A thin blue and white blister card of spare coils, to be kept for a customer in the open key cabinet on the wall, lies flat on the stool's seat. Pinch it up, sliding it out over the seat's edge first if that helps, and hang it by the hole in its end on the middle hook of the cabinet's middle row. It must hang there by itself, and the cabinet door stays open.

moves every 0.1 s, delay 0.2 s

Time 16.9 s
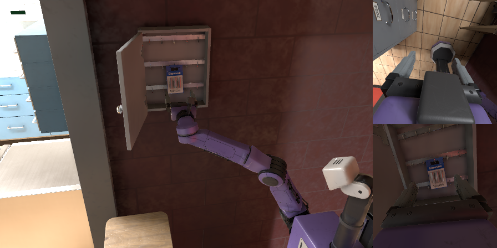C529 R490620531482469593598501519092e576667462 L522679332500600500482500598094e591670344

hold
hold
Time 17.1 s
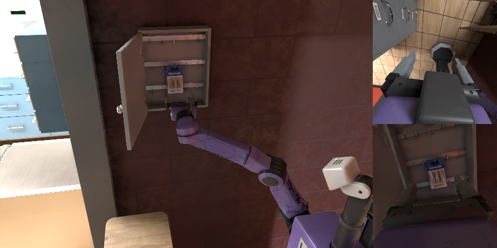C529 R490619531482469593598501519092e576667462 L522679332500600500482500598094e591670344

hold
hold
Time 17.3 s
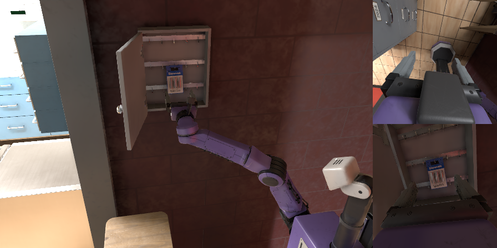C529 R490620531482469593598501519092e576667462 L522679332500600500482500598094e591670344

hold
hold
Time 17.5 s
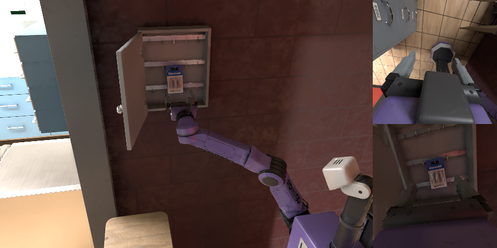C529 R490620531482469593598501519092e576667462 L522679332500600500482500598094e591670344

hold
hold
